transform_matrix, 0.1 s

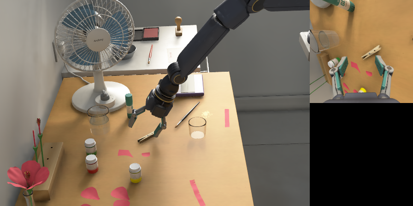R 690 160 45, 49 -8 -87, -87 -3 -49, 74. Camera 555 1473 948, 6 -85 -52, -100 -3 -6
matrix: -0.011 -0.873 0.487 0.690 -0.997 -0.030 -0.075 0.160 0.080 -0.486 -0.870 0.045; gripper: 0.074

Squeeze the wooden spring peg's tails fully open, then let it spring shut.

matrix: -0.158 -0.857 0.490 0.694 -0.974 0.215 0.063 0.165 -0.160 -0.467 -0.869 0.045; gripper: 0.034
